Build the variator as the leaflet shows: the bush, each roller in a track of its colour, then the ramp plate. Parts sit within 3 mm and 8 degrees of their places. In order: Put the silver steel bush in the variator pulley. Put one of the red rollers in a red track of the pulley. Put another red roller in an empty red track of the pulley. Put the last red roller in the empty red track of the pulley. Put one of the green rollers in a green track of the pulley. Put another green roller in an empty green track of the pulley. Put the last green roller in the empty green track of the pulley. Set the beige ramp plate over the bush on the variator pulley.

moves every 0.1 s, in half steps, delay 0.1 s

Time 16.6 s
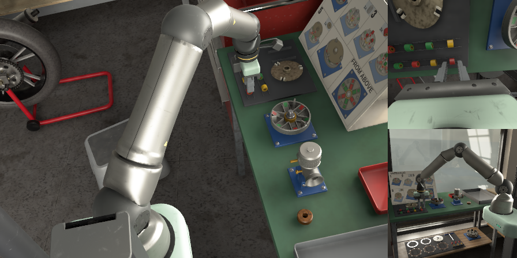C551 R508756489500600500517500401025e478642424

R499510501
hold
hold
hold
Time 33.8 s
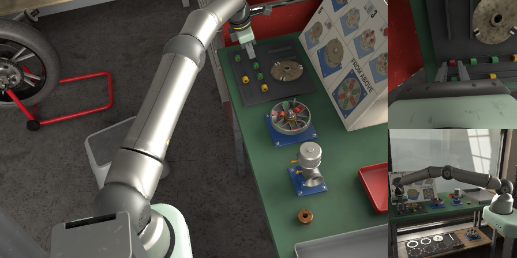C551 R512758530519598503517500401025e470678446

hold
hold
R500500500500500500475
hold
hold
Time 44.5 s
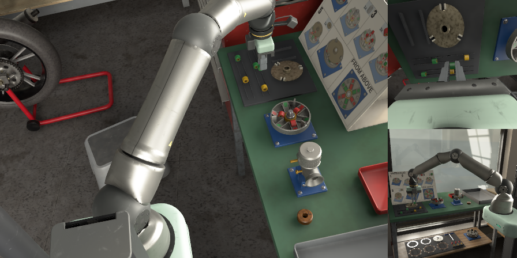C551 R520745501500600500513500401013e481651429

R539474414500528500500
R544494404500530500500
R544498402500530500500
R544498404499530501500e515466449
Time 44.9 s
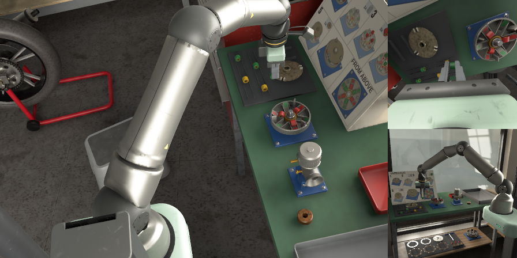C551 R528740482501600501492501400013e482639419

R544500404499532501500
R544502404500528500500
R540504409500522500500
R534510426500516500500
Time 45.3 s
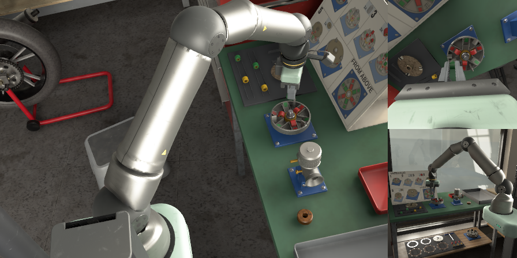C551 R537740461500600501471501404013e484632408

R523524449
R513528470
R506522489
R501512499
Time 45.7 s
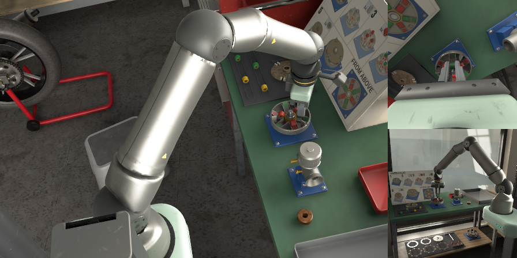C551 R542745451500600500466500406013e487631404

R499508501
hold
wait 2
R500502500
R500506500500502500500
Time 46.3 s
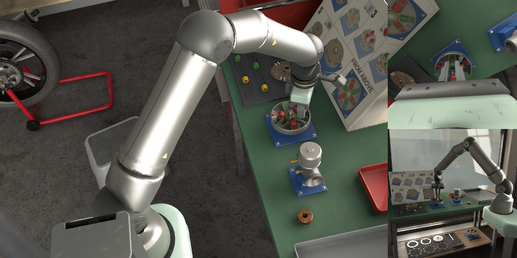C551 R542746451500600500466500406013e488631404

R500510500
R500512500
R500512500
R500510500
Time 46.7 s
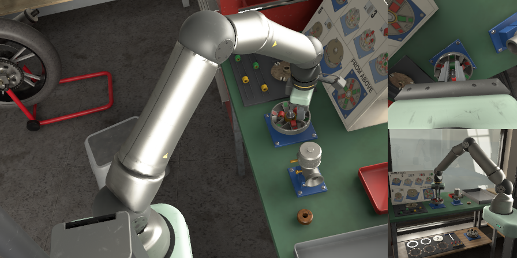C551 R542748451500600500465500406013e488632405

R500510500
R500510500
hold
R500502500
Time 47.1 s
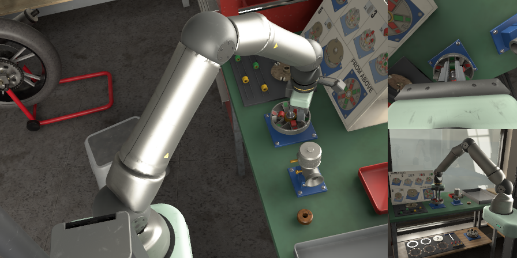C551 R542750451500600500465500406013e489633406

hold
hold
R500500500500500500510
R500500500500500500503
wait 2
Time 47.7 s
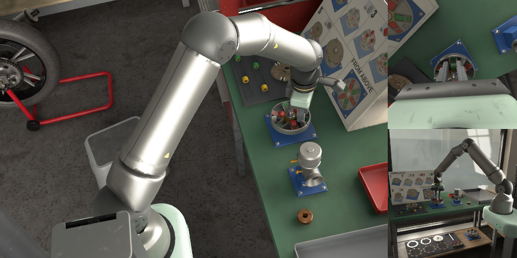C551 R542751451500600500465500406016e489634406

hold
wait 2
R500494500
R500486500
R500476500
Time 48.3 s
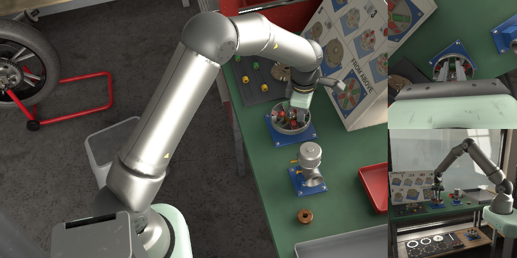C551 R542750451500600500465500406016e489633406

R499468501
R496466513
R488468528500498500500
R478480552500492500500
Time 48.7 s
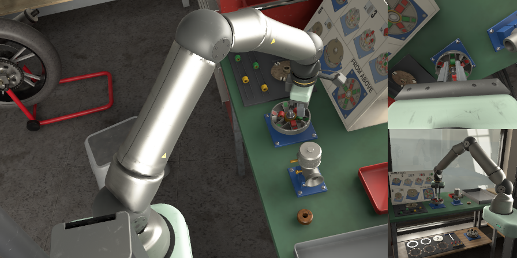C551 R541744452500600500465501406016e486631405

R469494574500486500500
R463502589499480501500e497526537
R462500593500476500500
R463500594500474500500
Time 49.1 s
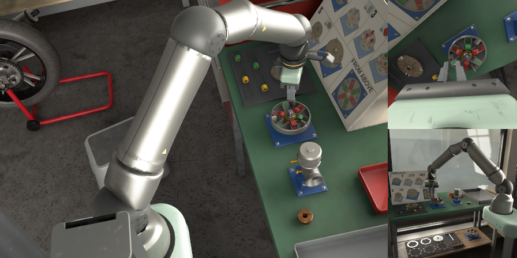C551 R535741467500600500475500403016e484634411

R459502596500474500500
R460502594500474500500
R460498594500474500500
R460500594501474499500
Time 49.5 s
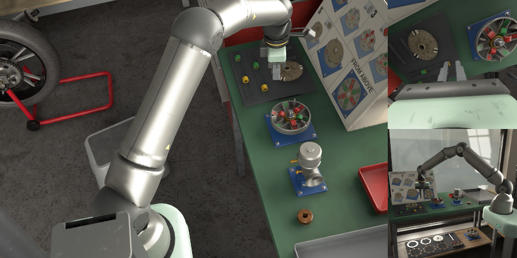C551 R527741488500600500494500400016e482642421

R462502593501474499500
R463508589500478500500
R466516580500484500500
R478528555
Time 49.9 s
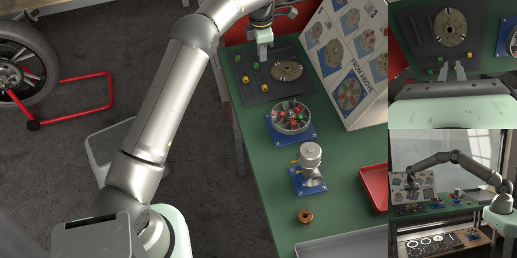C551 R519742508500600500513500401016e479655432

R490536530
R497530511
R499520504
R500510500
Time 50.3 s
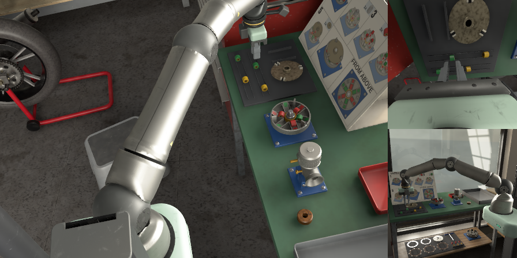C551 R515748517500600500516499401016e478665438

hold
R501500499
hold
hold
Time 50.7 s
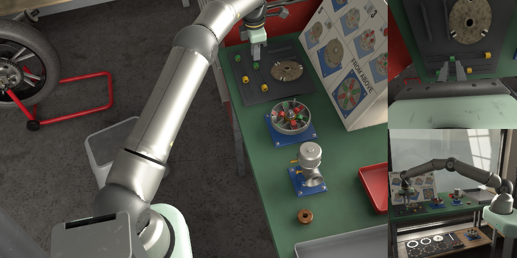C551 R515750517500600500516500401016e478665438

hold
R497510500500498500509
R494522500
R493532498
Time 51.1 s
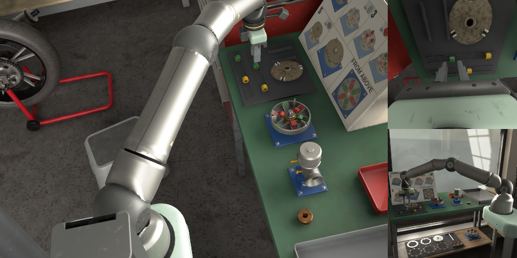C551 R515751516500600500517500401025e478666438

R496534499
R497530500
R497522500
R499510499
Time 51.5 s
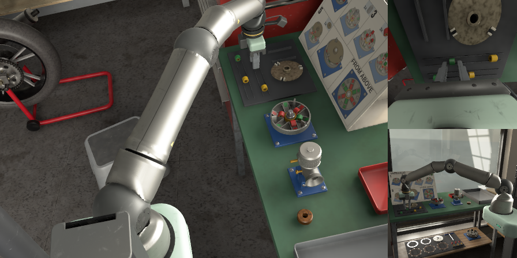C551 R514758516500600500517500401025e478668439

R500502500
R501500501
hold
R500500500501500501475
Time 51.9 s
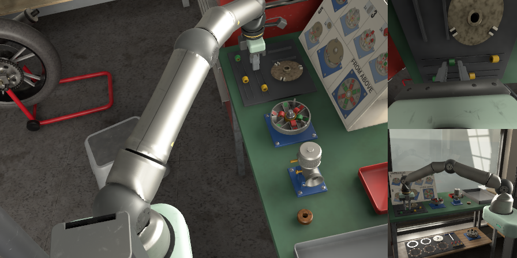C551 R514759516500600500517500401025e478669439

hold
R500500500500500500500
hold
R500498500
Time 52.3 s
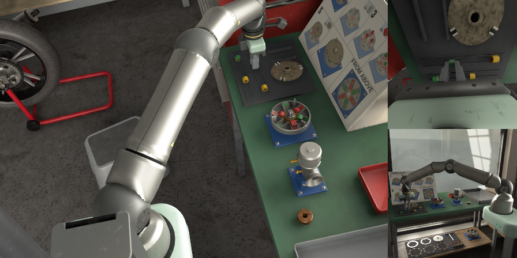C551 R514759516500600500517500401013e479669439

R500490500
R500476500
R500454497
R502434490500498500500e503460483
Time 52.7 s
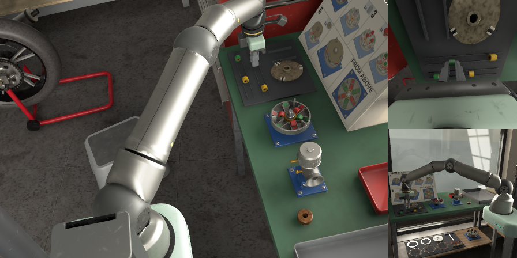C551 R514755516500600500517500401013e478667439

R509428469500492500500
R514436442499486501500
R517460420499480501500
R521484404500476500500
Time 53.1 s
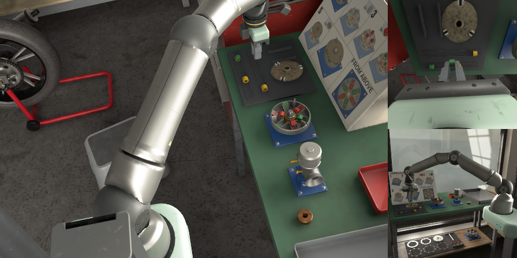C551 R516741507500600500525500403013e479654432

R523496397500474500500
R523498397500474500500
R523500397499474501500
R524500396499474501500e517454434
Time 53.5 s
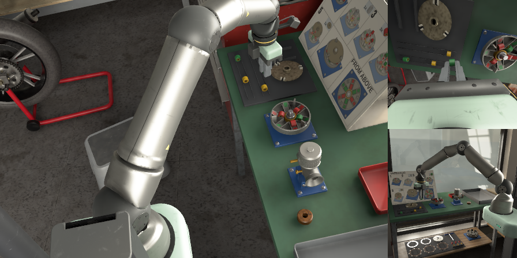C551 R521740485500600501544501410013e482638417

R524500396499474499500e517458434
R523500397499476499500
R520502403499480501500
R520506408499486501500
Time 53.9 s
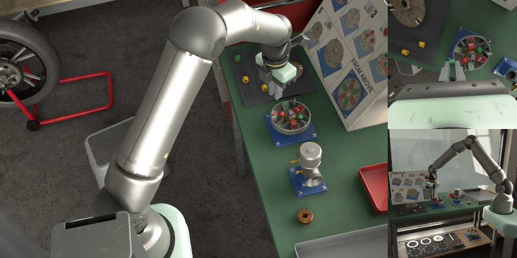C551 R526740462500600500560500420013e484628403

R515518432500492500500
R509526458
R505526482
R502518493
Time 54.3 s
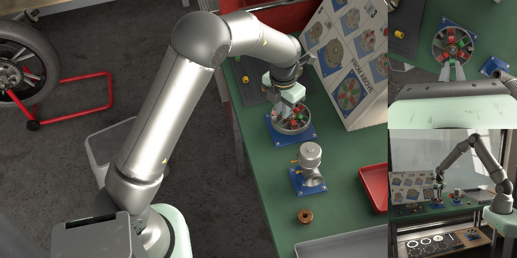C551 R528744449500600500564500423013e486625396

R500510500
R500504500
hold
hold
R501500501
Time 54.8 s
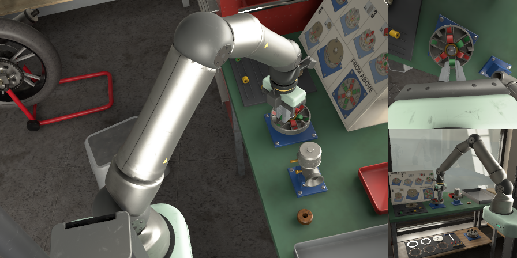C551 R528746449500600500564500423013e487626396

R501504501
R500508500
R500508500
R500508500
R500510500
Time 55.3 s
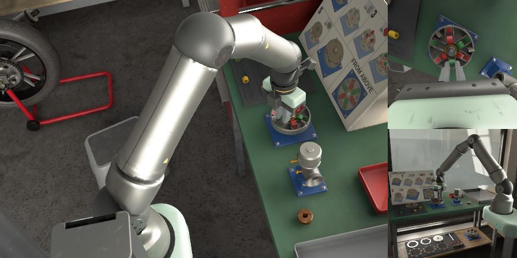C551 R529747449500600500564500423013e488627397

R500510500
R500508500
R500508500
R500508500
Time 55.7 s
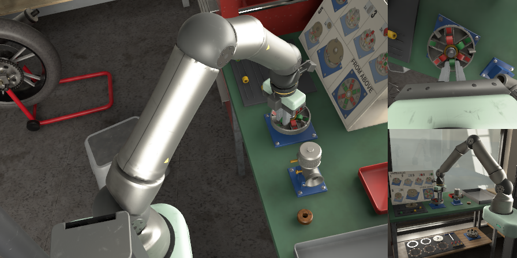C551 R529749449500600500564500423013e488628397

R500508500
hold
hold
R500502500500500500510
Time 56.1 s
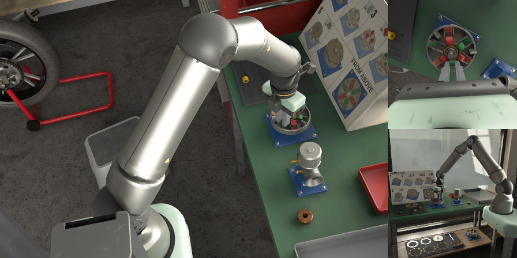C551 R529751449500600500564500423013e489628398

R500502500500500500503
hold
hold
hold
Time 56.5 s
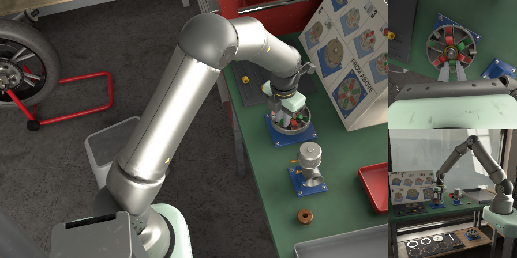C551 R529751449500600500564500423016e489628398

hold
hold
R500492500
R500484500
R500476500
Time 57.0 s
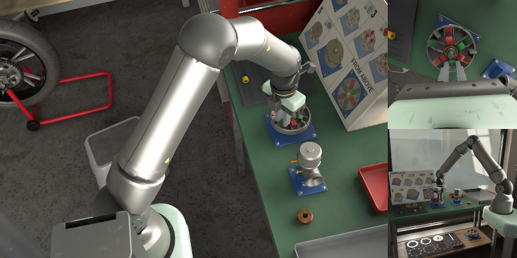C551 R529750449500600500564500423016e489628398

R500470503
R496466513
R490466530499502501500
R481480555499506501500
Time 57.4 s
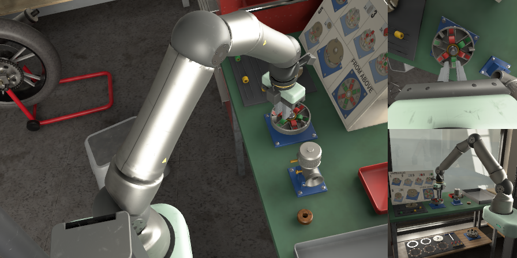C551 R528743451500600501564500423016e486625396

R475494577500510500500
R472500592500516500500e492528549
R469500597500520500500e492532555
R467500599500522500500e488534556
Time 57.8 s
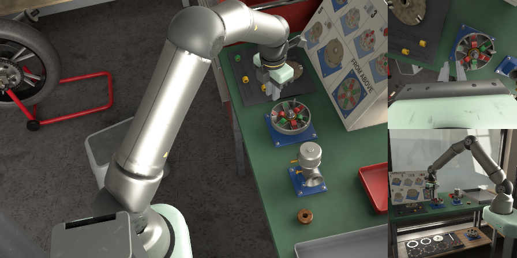C551 R523741468500600500556500417016e484629404

R467500599500522500500
R467502599500522500500
R469500597501524499500
R469500597501524499500
